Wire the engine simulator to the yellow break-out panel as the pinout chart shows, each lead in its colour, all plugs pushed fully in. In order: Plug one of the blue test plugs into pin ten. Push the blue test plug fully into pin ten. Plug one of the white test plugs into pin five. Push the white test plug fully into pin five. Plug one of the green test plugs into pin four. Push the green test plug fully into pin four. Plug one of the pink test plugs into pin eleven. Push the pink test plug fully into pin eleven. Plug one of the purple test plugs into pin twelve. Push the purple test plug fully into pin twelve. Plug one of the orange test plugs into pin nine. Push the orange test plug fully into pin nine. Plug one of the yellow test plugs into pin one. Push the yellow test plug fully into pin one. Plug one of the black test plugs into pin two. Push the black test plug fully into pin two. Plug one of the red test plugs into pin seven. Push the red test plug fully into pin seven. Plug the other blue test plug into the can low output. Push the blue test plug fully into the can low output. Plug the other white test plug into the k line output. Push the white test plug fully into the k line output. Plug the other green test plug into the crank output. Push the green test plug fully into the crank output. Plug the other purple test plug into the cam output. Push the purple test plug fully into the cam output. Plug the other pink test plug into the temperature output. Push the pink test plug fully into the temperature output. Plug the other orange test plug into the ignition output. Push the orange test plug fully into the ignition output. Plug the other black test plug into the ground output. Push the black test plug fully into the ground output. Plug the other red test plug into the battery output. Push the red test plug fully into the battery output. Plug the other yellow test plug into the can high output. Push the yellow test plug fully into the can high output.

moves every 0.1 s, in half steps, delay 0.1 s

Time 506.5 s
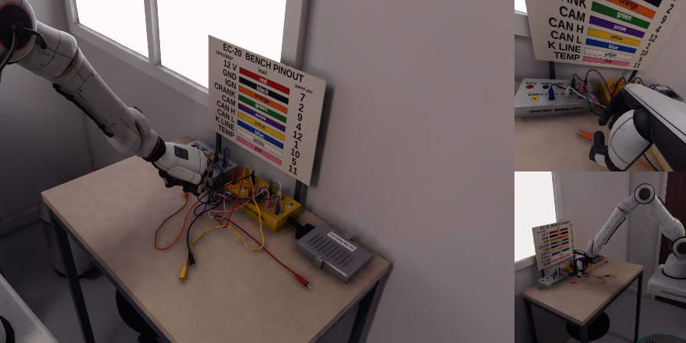C534 R461680493493595530598501520004t524548654i525585656m509561606r486557594l470555585e411544396

hold
R498508500
R497520505
R496534509
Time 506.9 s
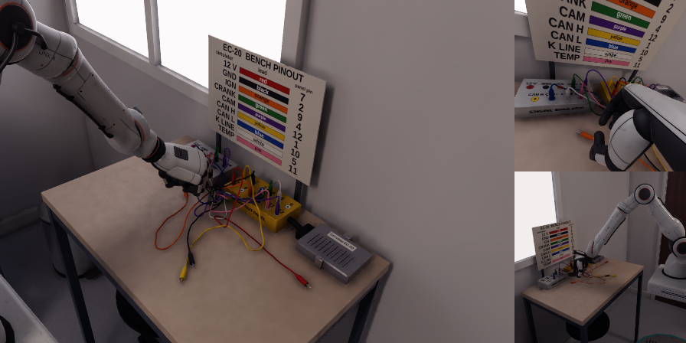C534 R461681493494595531598500520003t524548655i525585656m509561606r486557594l470555585e411544397

R496540511500498498500
R496538511
R498530509
R497520505
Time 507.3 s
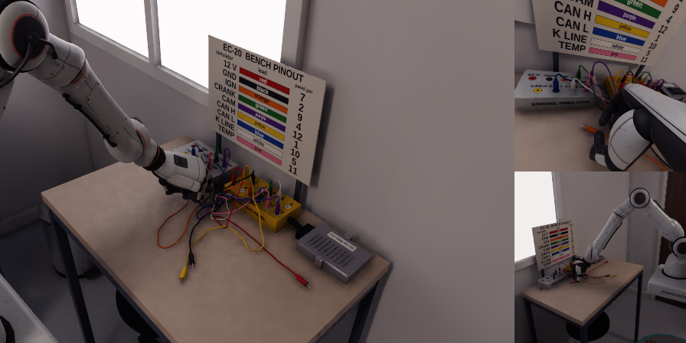C534 R460690496494595530598500521003t524548655i525585656m509561606r486557594l470555585e412551404

R498514502
R500508500
R500508498
Ri500500501
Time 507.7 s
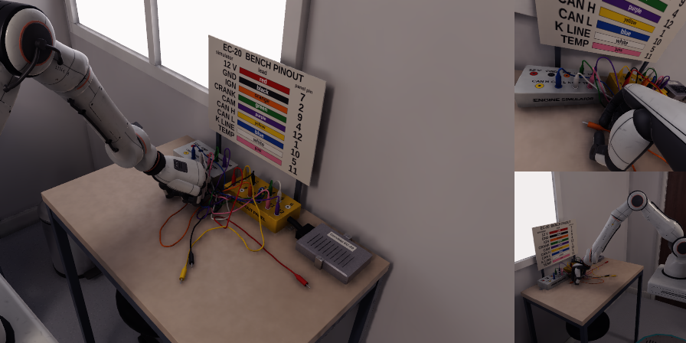C534 R460693497494595530598499521003t524549654i525585656m509561606r486557594l470555585e413552405

Rt500499501
Rt500502501i500498501
Rt500504500i500495500
Rt500504500
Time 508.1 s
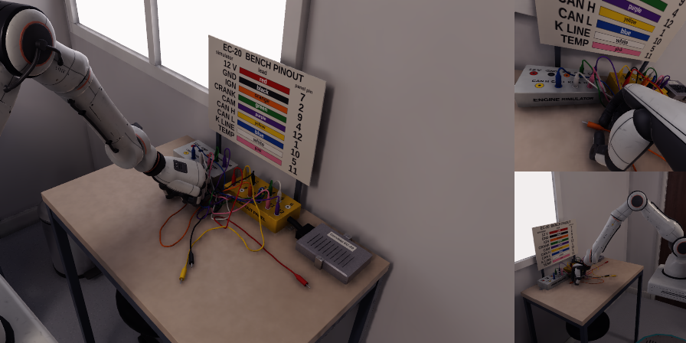C534 R460693497494595530598499521001t524550654i525584657m509561606r486557594l470555585e413552405

Rt500503500i501495500
Ri501495500
Rt501502499i501496498m500500499r500500499l501500499
Rt501513494i502487493m500500496r500501496l501501497
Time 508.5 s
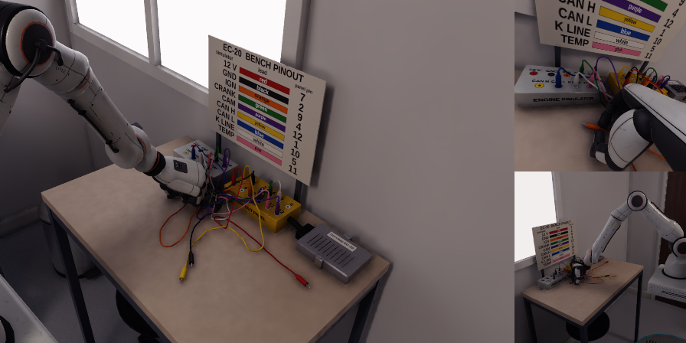C534 R460693497494595530598499521000t524552654i526579657m509561606r486557594l470555585e413553405

Rt501512495i502489494m500499495r500500496l501500496
Rt501510496m500500495r500500496l500500496
Rt501511495i502490495m500500496r499500496l500500496
Rm500501497l500501497
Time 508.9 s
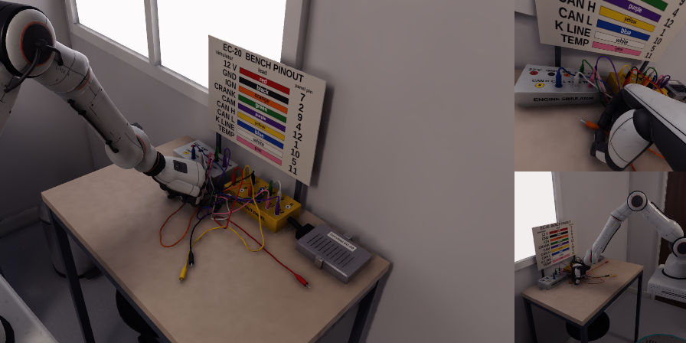C534 R459693497494595530598499521000t525554654i527577655m509561600r486557589l470556580e413553405

Rt502512494i502489494m500501497r500501497l500501498
hold
Rt502514494i502488494m500500498r500502498l501501499
hold
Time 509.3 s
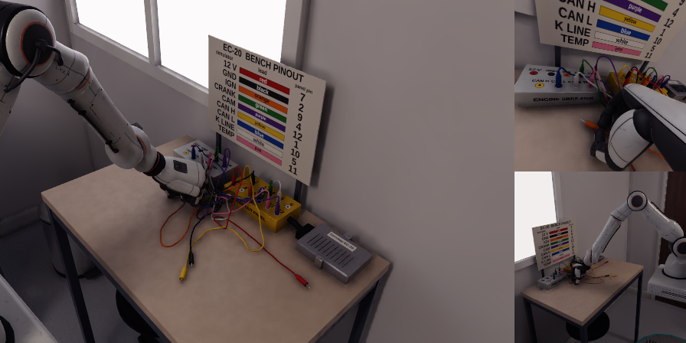C534 R459693497494595530598499521000t525554654i527576656m509562596r486558586l469557578e413553405

Rt501515493i502487493m500500499l500500499
Rt502516492i503486492m500501499r500500499l500500499
hold
Ri500486492m500500499
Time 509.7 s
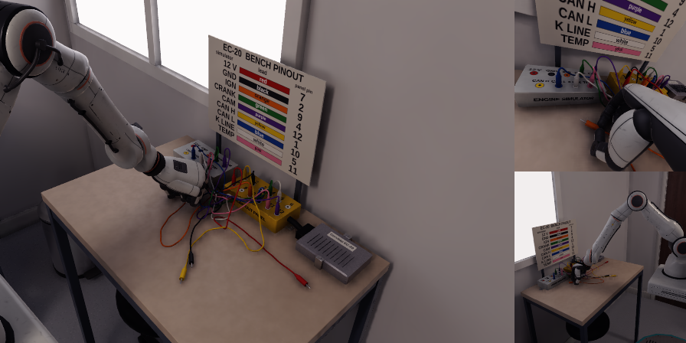C534 R459693497494595530598499521000t524556653i533575656m509563595r486559584l469557576e413553405

R501498496t503509496i493493495m500499502r500500502l501500501
R501494496t504497500i491504499m500499507r500498504l501498505
Rt504490502i492511501m499500509r500496506l500499505
R500496498t504490502i497513503m499500508r500497505l500500504
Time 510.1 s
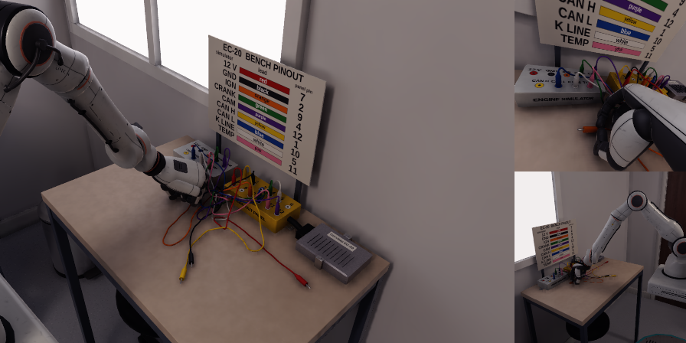C534 R460693497494595530598500521000t523555653i528575654m509562599r486557587l470556580e413552405

R500490498i497511503m500500503r500500503l500500503
R500484500i499503501m500500502r500501502
R496486513r500501502l500499502
R495494525l501499501
